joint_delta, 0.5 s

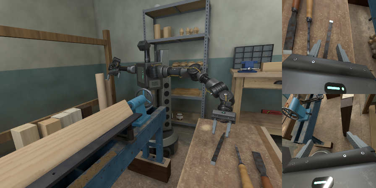R joints 95 41 -61 141 -64 -3 -43, 421 -60 908, 29 74 -61, 88 -45 -13, 110. L joints 82 121 -127 48 -2 42 -85, 23 966 695, 58 41 -71, 57 -82 0, 50. Torso joints 479. Camera 589 1488 1082, -28 -93 -23, -95 30 -6

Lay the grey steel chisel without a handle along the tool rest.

R499500500500500499500500 L642481378437502498465500
